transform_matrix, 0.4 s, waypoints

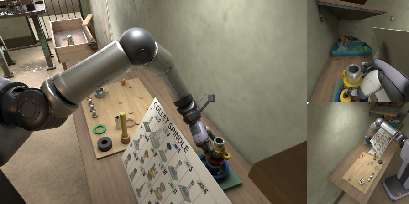R 238 -623 143, 2 -69 -73, -100 -2 -1, 28, tips 12 11 104, 12 65 105, 5 38 53, -8 36 47. Base. Camera -279 -522 730, 76 17 -62, 21 -98 -1
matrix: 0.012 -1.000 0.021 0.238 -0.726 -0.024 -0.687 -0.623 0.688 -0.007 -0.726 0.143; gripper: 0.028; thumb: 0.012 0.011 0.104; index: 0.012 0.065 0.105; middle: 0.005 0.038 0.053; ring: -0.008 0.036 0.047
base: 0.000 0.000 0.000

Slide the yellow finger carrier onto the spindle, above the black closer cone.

matrix: 0.012 -1.000 0.023 0.238 -0.727 -0.025 -0.687 -0.622 0.687 -0.008 -0.727 0.146; gripper: 0.032; thumb: 0.012 0.007 0.105; index: 0.011 0.068 0.105
